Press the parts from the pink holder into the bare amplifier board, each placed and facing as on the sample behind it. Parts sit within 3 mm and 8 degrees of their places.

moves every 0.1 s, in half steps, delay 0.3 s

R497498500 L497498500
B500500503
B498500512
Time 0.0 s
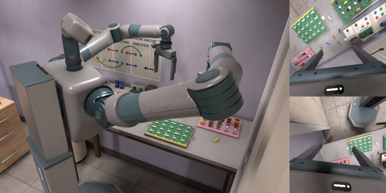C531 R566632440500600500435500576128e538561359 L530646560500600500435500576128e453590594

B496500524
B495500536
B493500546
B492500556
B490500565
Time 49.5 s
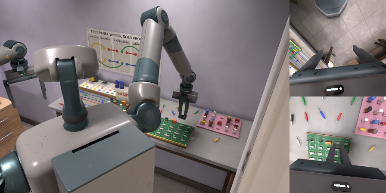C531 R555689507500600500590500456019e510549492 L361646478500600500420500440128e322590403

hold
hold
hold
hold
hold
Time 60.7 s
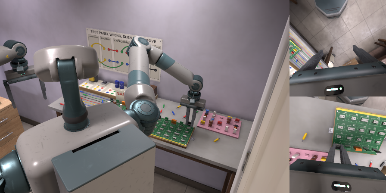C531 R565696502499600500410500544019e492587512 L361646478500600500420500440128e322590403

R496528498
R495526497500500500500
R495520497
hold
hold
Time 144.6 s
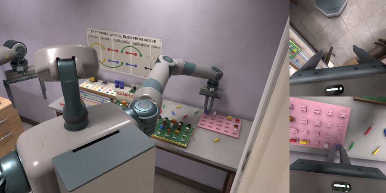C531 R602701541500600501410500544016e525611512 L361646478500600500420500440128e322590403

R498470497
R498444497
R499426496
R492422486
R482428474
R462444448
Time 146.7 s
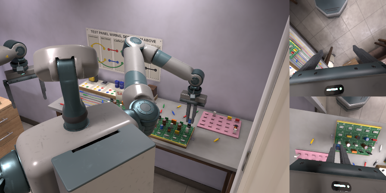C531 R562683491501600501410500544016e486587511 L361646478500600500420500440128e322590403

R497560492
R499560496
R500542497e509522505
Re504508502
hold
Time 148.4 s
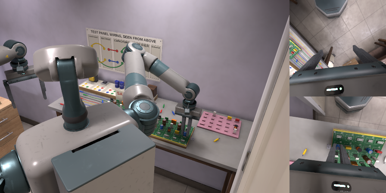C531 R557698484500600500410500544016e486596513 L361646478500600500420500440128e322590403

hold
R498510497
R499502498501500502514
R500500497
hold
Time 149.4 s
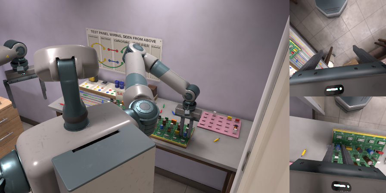C531 R557700484500600500410500544030e487596513 L361646478500600500420500440128e322590403

R519426508500500500503
R546440523
R572458537
R599478552
R618490560
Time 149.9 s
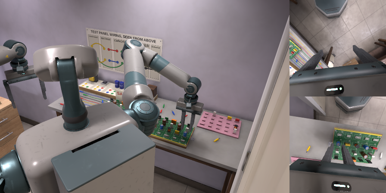C531 R558690485500600500410500544033e485590512 L361646478500600500420500440128e322590403

R626496566
R630496568
R630496568
R630498568
R630498568502502499500
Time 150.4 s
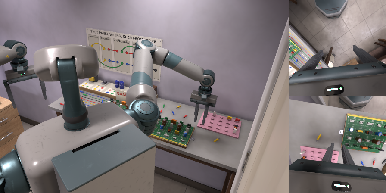C531 R580685497500600499410500544033e499591513 L361646479500600500420500440128e322590403

R631498570
R631498570
R630500568
R622512564
R611522560
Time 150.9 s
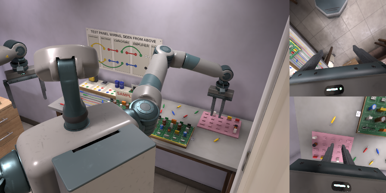C531 R606685511499600499410500544033e522597511 L361646478500600500420500440128e322590403

R588526548
R566522535
R539512520
hold
hold
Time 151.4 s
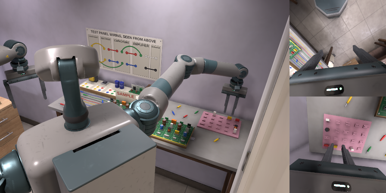C531 R628688523499600498410500544033e547606503 L361646478500600500420500440128e322590403

R500498500
hold
hold
R500498497
R500502497
R500526497
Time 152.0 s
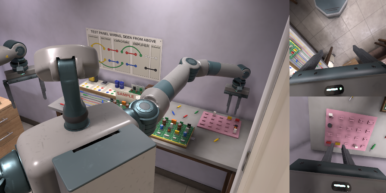C531 R632690526500600500410500544033e553608500 L361646478500600500420500440128e322590403

R500550497
R500558497
R500548497
R500530497
R498514497
hold
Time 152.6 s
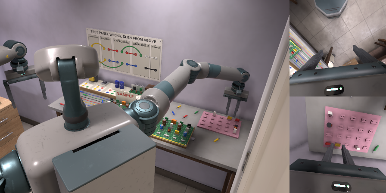C531 R633696526500600500410500544033e554611500 L361646478500600500420500440128e322590403

hold
R499498498
R500498497502500499467
hold
hold
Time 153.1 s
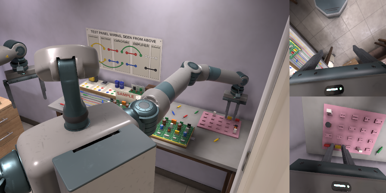C531 R633701526500600500410500544033e554613500 L361646478500600500420500440128e322590403

hold
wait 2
R499484498
R499470498
R499444498
R496426495
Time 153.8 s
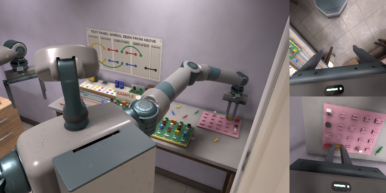C531 R633701526500600500410500544023e554613500 L361646478500600500420500440128e322590403

R487422493
R467428488
R437444481
R406458475
R381474469498500501500
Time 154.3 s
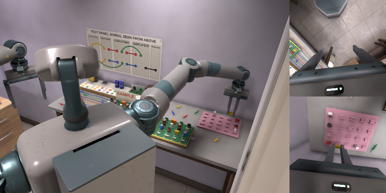C531 R632691526501600500410500544023e552608501 L361646478500600500420500440128e322590403

R365486464
R358494462
R355498458
R355500458
R355500458
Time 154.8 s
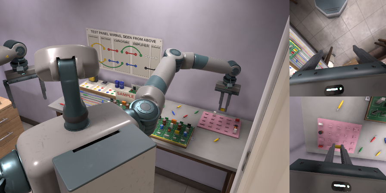C531 R614683521501600501410500544023e531599509 L361646478500600500420500440128e322590403

R354500460
R354498460e364476498
R354500460e367474490
R354498460e367476483
R355500458e365482477
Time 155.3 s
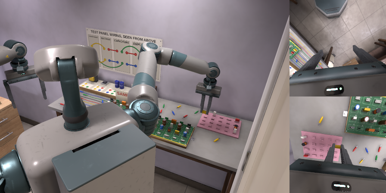C531 R585683514501600501410500545023e503594513 L361646478500600500420500440128e322590403

R355500458498498501500e360490470
R357500460
R357498460
R357498460
R358498462
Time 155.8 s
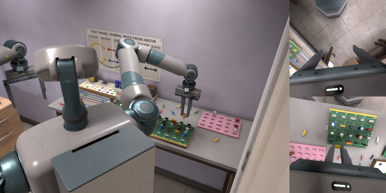C531 R555683506501600501410500544023e475588510 L361646478500600500420500440128e322590403

R364498462e366494427
R373500465
R395506470
R420518476
R453536486
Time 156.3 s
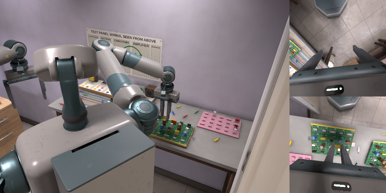C531 R526683499501600501410501544023e446588498 L361646478500600500420500440128e322590403

R478552492
R495560497
R500560497e507546515
R502542499e506532511
hold
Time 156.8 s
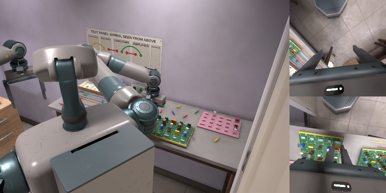C531 R511687495501600500410500544023e432591489 L360646478500600500420500440128e322590403

hold
hold
hold
hold
hold
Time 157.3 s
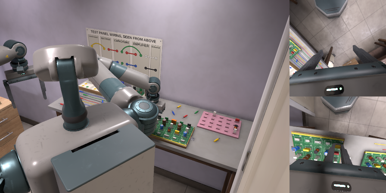C531 R511696495500600500410500544023e433597492 L361646478500600500420500440128e322590403

hold
R502498499
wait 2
R502502499
R502508499
R500514497
R500518497
R498524497
R498530497
R498528497
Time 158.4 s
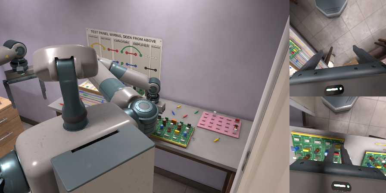C531 R511697495500600500410500544023e433598492 L361646478500600500420500440128e322590403

hold
hold
hold
hold
hold
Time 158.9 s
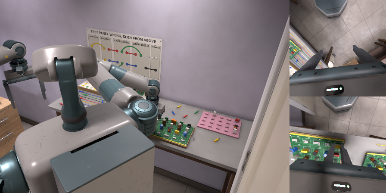C531 R511699495501600501410500544023e432601492 L360646478500600500420500440128e322590403

R499510498
R500502497498500501514
R502500499
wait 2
R502490496
R500472497
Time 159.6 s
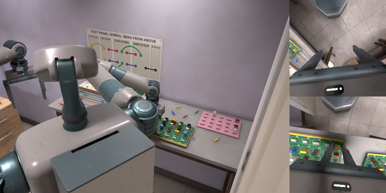C531 R511700495500600500410500543037e432601492 L361646479500600500420500440128e322590403

R502448499
R507430502
R519426505500500500487
R548440516
R575460528e571468538
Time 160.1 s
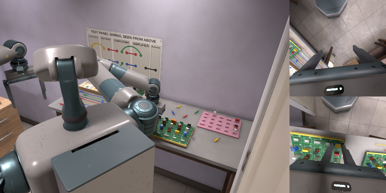C531 R511696495500600500410500544037e432598492 L361646478500600500420500440128e322590403

R605478540
R622490549
R632496551
R636498553
R638498552
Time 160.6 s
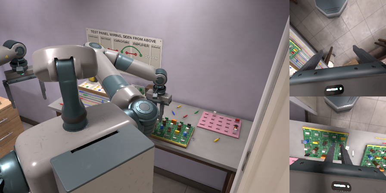C531 R521685499500600500410500544024e442589496 L360646478500600500420500440128e322590403

R638498552e627516545
R635498552502502499500e628514537
R635498552
R635498552
R635496552
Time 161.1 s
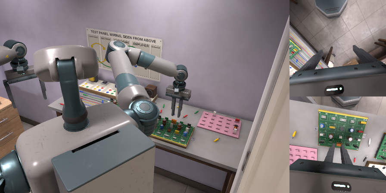C531 R549685511500600500410500544024e469592509 L361646478500600500420500440128e322590403

R635498552
R636496553
R636498553
R633498553
R626510551
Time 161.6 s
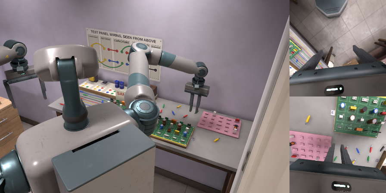C531 R576685522500600499410500544024e495596514 L361646478500600500420500440128e322590403

R614522545
R591528535
R567524527
R538512516
hold
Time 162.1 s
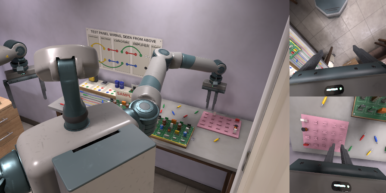C531 R603687532500600499410500544024e523603512 L361646478500600500420500440128e322590403

R504498502
hold
hold
hold
R499526498
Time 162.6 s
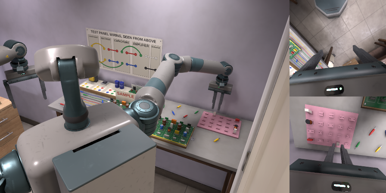C531 R612690536500600500410500544024e533607509 L361646478500600500420500440128e322590403

R499550498501502502500
R499560498
R500550497
R500530497500500500500
R499514496
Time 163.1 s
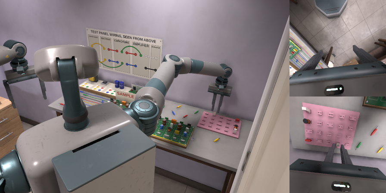C531 R612695536500600500411500545024e533608509 L361646478500600500420500440128e322590403

hold
hold
hold
R500498497500500500476
hold
hold
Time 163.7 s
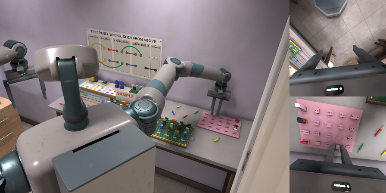C531 R612701536500600500411500545024e534612509 L361646478500600500420500440128e322590403

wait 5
R498498497
hold
hold
hold
R499484496
R499470496
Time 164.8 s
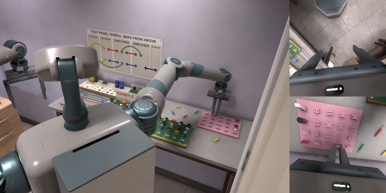C531 R612701536500600500411500545013e534612509 L361646478500600500420500440128e322590403

R499444496
R498426497
R487420493
R471428482
R441444467
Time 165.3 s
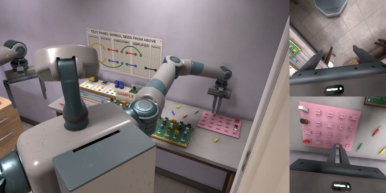C531 R612696536500600500411500545013e534610509 L361646478500600500420500440128e322590403

R413458454
R389474442
R377484434
R370494432
R369498430498498501500
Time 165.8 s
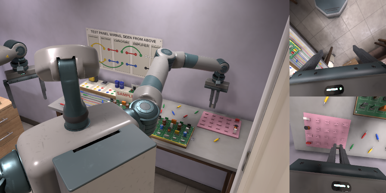C531 R602684531500600501411499545013e523601512 L361646478500600500420500440128e322590403

R366500430
R366500427e373474490
R365498428
R366498427
R366498430
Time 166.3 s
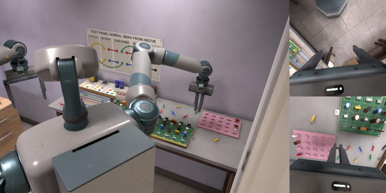C531 R576683518500600501410500544013e497594514 L361646478500600500420500440128e322590403

R366500430
R366500430
R368500429e373488452
R373498432e377488447
R382500437498498501500e384490443
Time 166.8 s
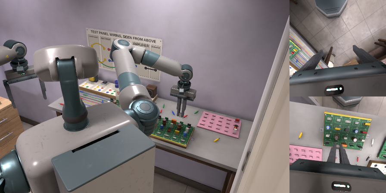C531 R549682504500600501410500544013e471590509 L361646478500600500420500440128e322590403

R405506447
R428518460
R457536475
R480550488
R494560492
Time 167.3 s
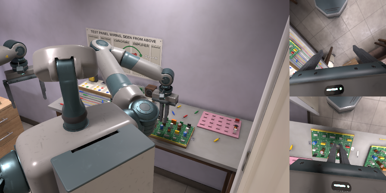C531 R525683492500600501410500544013e447588499 L361646478500600500420500440128e322590403

R499560496
R500542497
hold
hold
R500500497
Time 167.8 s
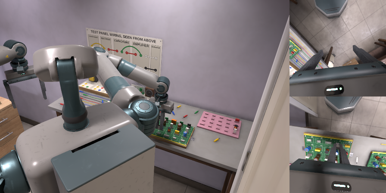C531 R521693490500600500410500544013e443596499 L361646478500600500420500440128e322590403

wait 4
R500498500
hold
hold
hold
R502502496
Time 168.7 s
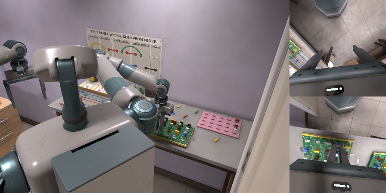C531 R521696490500600500410500544013e443599499 L361646478500600500420500440128e322590403

R502508496
R502514496
R500518497
R499524498
R498530497
R498528497
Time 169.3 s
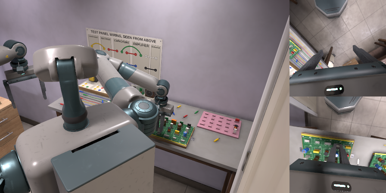C531 R521697490500600500410500543013e443600500 L361646478500600500420500440128e322590403

hold
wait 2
R499510498
R500502497498500501514
R500500497
hold
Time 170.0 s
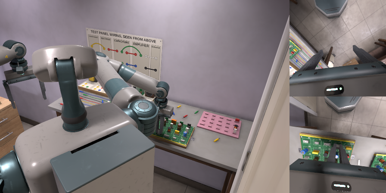C531 R521699490501600501410500544013e443602500 L360646478500600500420500440128e322590403

hold
R500490497
R500470497e499470493
R502446499
R510430500
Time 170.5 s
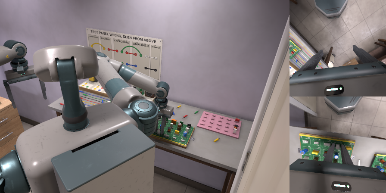C531 R521700490500600500410500544027e443602500 L361646479500600500420500440128e322590403

R521426501500500500507
R547442509
R574460516
R603478524
R619490529e615500549
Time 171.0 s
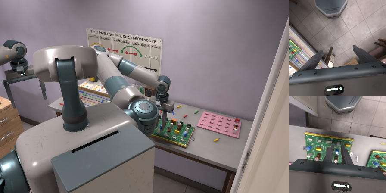C531 R523690490500600500410500544034e444593499 L361646478500600500420500440128e322590403

R630496530e627504548
R633498530
R633498530
R633498530502502499500
R633498530
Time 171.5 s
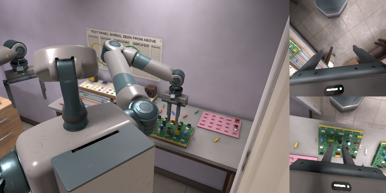C531 R542685495499600500410500544034e464590507 L361646479500600500420500440128e322590403

R636498531
R634498532
R633498530
R633498530
R633498530
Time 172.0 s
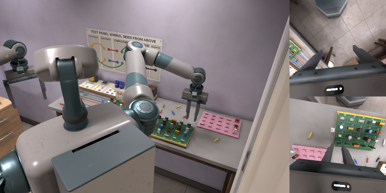C531 R570685502499600500410499544034e490593513 L361646478500600500420500440128e322590403

R633498530
R633498530
R633498530
R633496530
R633496533
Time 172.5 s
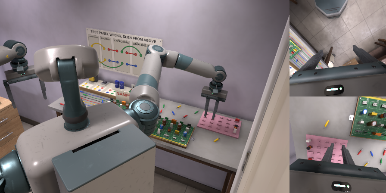C531 R597685509499600499410499544034e515598513 L361646478500600500420500440128e322590403

R632500531
R623512530
R613524528
R590526524
R566522517503502498500
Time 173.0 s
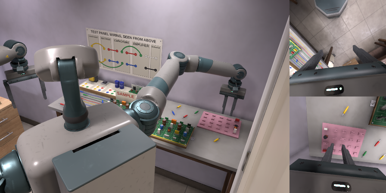C531 R622685515499600499410500544034e542604505 L361646478500600500420500440128e322590403

R539512510
hold
R506498501
hold
hold
